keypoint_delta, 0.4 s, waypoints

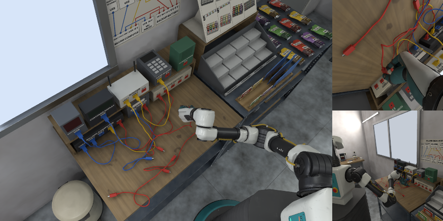R 166 1049 631, 18 47 86, -77 62 -18, 1, tips 15 36 125, 16 59 127, 7 45 63, -10 43 56, -22 41 51. Base. Camera 1967, 4 86 51, 100 -5 0

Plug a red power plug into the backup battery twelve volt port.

R518520566477514497489512492t501515495i502483494m500500500r500499500l501499500 B500500500
